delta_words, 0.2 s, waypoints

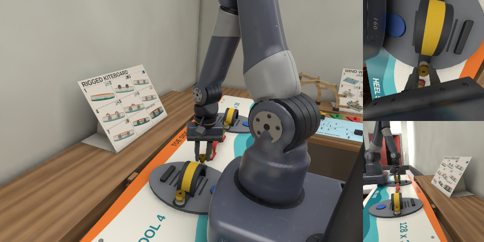R 82 412 617, 1 100 -1, -100 1 -4, 25. Base. Camera 477, 1 42 91, 100 -3 0

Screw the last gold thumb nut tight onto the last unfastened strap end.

R down 8 away 2 tipaway 0 close 24
